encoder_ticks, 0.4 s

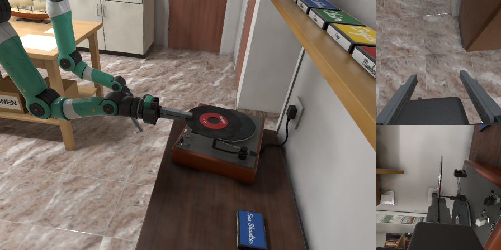R joints 2 14 92 -2 -18 92, 585 -219 960, 100 -4 -2, -2 0 -100, 1. L joints 0 -7 82 0 -46 0, 330 200 604, 48 0 -88, 0 -100 0, 80. Torso joints 220. Base. Camera 630 -923 1421, -5 82 -57, 99 11 8
2066,2211,3097,2023,1845,3096,1,2047,1965,2982,2046,1523,2050,80,220,0,0,2048

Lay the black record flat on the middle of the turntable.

1972,2333,2881,2047,1911,3071,0,2048,1965,2982,2048,1523,2048,80,220,0,0,2048
